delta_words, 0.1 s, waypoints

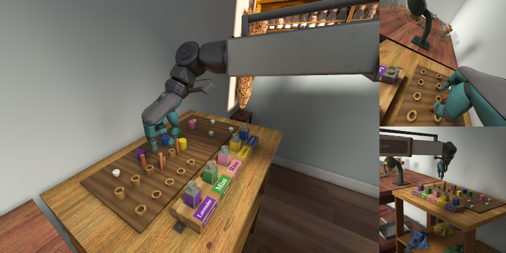R -78 251 389, 1 100 -1, -84 0 -55, 14, tips 15 24 122, 15 71 123, 6 35 84, -8 31 78, -18 32 70. Camera 367, -1 46 89, 100 2 0

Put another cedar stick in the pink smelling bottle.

R left 54 down 16 away 16 cw 12 open 1t500500500i500500500m500501503r500500500l500500501
